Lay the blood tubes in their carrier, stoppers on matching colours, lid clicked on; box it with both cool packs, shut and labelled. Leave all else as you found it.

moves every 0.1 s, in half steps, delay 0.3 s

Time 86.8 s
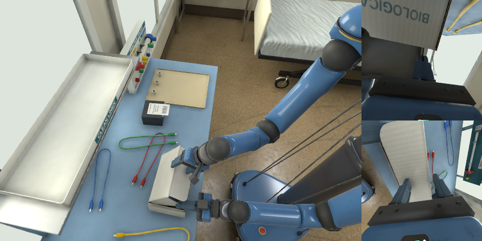C555 R499703337448585510417447516058e589690370 L496721307403518516484502401002e633709293

hold
hold
hold
L510500498
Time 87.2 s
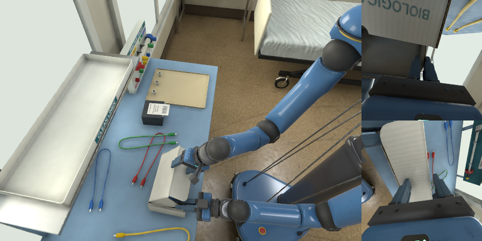C555 R500703337448585510417447516058e589690370 L496721307403517516485502401020e633709293

L529496496
L536496488498504495495
L528498478497508488500
L512502470494514480494
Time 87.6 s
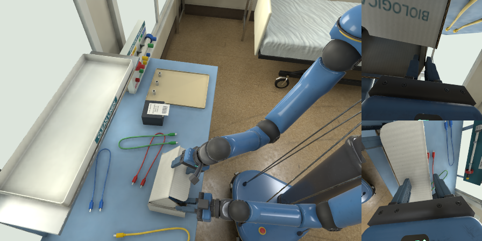C555 R500703337448585510416448516058e589690370 L498721307403517515485502401020e636709292

L496506465490518473500
L485510466490522473500
L479512473491524476495
L475510486495526482500
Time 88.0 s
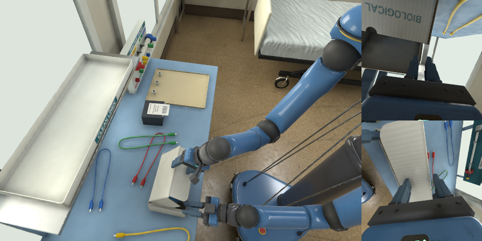C555 R500703337448585510417447516058e589690370 L502721301408531524475500403014e636709293

L470508504498530490497
L466508515500534500500
L463508523504536506500
L464506525504534506500
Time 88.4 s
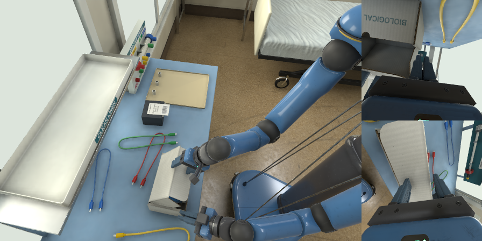C555 R500703337449585510416448516058e589690370 L498723297418544537459500409002e622708290

L468504522504530506500
L475504517505524504500
L483502512503516503500
L492500507499508502500
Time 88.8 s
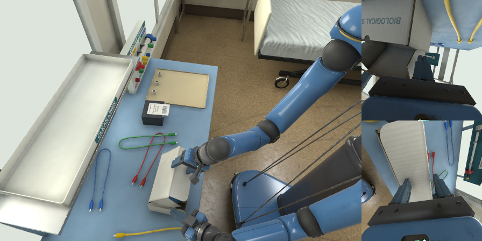C555 R500703337449585510416448516058e589690370 L489725303430539560434500425000e608705286

L498502504500504500500
hold
hold
hold
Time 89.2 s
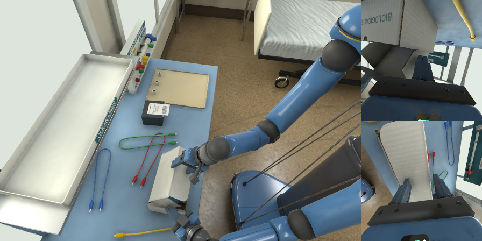C555 R500703337449585510416448516058e589690370 L487725304435537566429500430000e603703285

hold
hold
hold
L499502502
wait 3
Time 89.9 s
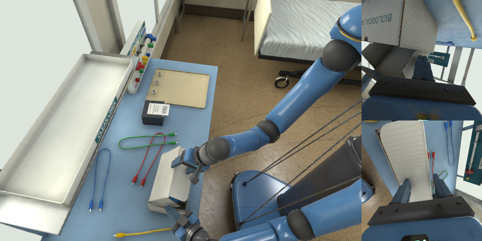C555 R500703337448585510416447516058e589690370 L487725304435537567428500430000e603703285

L497508503
L494518504500502500500
L493520506500504500500
L493518506
R497510501 L496514505499502497500
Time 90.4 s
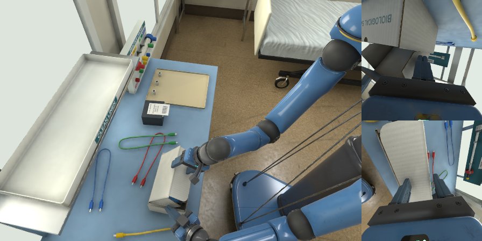C555 R500703337448585510416447516058e589690370 L486727305435537567428500431000e602702285

R495522502500502500500
R493532501500504500500
R493538501
R494542499
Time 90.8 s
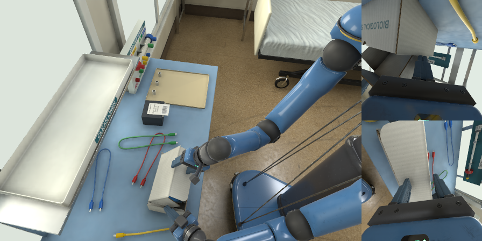C555 R500705337448585510417447516058e590690370 L486728305436536568427500432000e600702284

R496542500
R497542501
R498542499
R500540500
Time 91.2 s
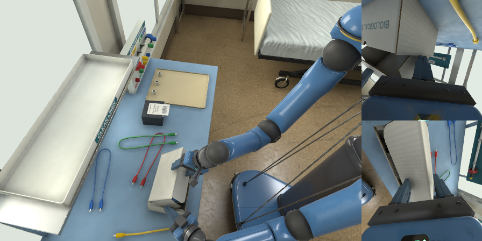C555 R499712337448585511417447517058e592692371 L486728305437536568427500432000e600702284

R504540500
R512536497500500500497
R522528495500500500509
R532518493501500498500
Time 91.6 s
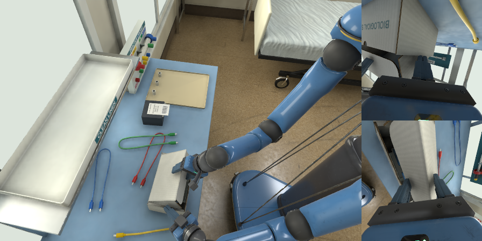C555 R500719337448585511417447518059e594694373 L486728305437536568427500432000e600702284

R539512492
R536524493
R527538495
R518546495
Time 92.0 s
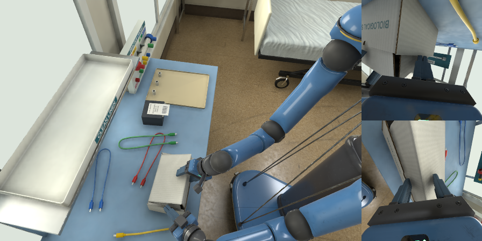C555 R506724335448584511417446518057e600697374 L486728305437537568427500432001e600702284

R511546496
R503540499
R498532499
R497518501
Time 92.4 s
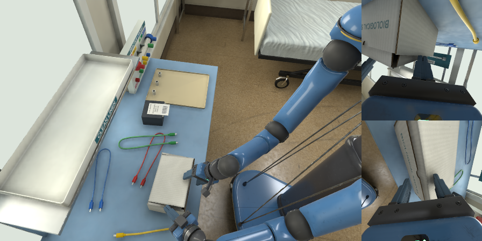C555 R512732334448585511417447518059e604700376 L486728305437537568427500432000e600702284

hold
hold
R506490501 L498498499
R514474504500500500494 L498482499
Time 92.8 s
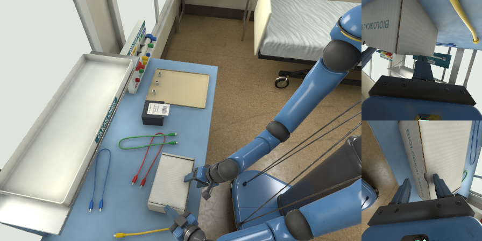C555 R512736334447584511418446518059e605700376 L486728305437536568427500432000e600702284

R515466529499496506500 L496466500495502497500
R516470560499494513500 L497460503491506496500
R514476588500492520500 L496468514485510491500
R509482604500492524494 L494482523478514485500
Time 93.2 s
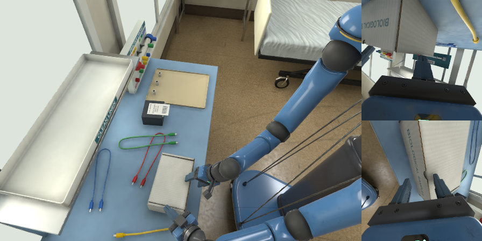C555 R514732337446584510418445517058e608702378 L485725305438539568426500432000e600702284

R503488607500492524500 L490490526474516484500
R497488607500490524494 L489494524474518484500
R493488605500490524500 L490494522474518484500
R489488605500492524494 L492492523474518484500
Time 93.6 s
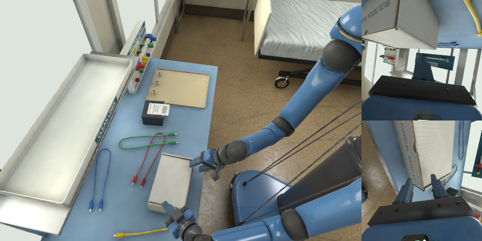C555 R517728355434575506426434513047e622708392 L484720309447552567421498439000e592698285

R485486603501492522500 L494490523474516484500
R481486603501492522496 L493490521476516485500
R478488604498492523500 L493490519480514486500
R475488605499490522500 L492492516482512487500
